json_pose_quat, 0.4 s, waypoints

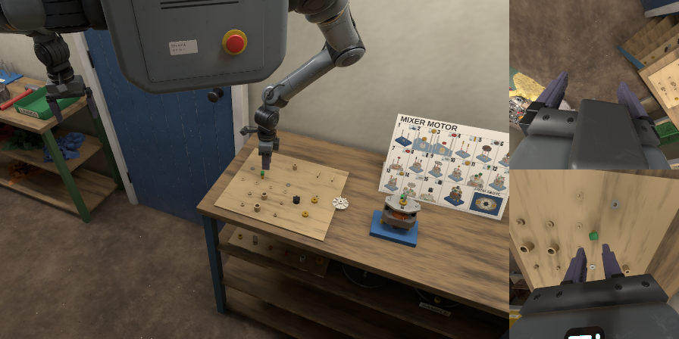R 288 -217 92, 0 0 -100, 93 -36 0, 31. L 318 388 385, 0 0 -100, 0 -100 0, 94. Base. Camera -754 51 995, 74 -16 -66, -22 -98 -1
{"right": {"position": [0.288, -0.217, 0.092], "rotation": [0.001, -0.826, -0.564, 0.002], "gripper": 0.031}, "left": {"position": [0.318, 0.388, 0.385], "rotation": [0.001, -1.000, 0.000, 0.000], "gripper": 0.094}, "base": [0.000, 0.000, 0.000]}

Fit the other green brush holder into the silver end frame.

{"right": {"position": [0.294, -0.211, 0.068], "rotation": [0.000, -0.816, -0.578, 0.001]}, "left": {"rotation": [0.000, -1.000, 0.000, 0.000]}}
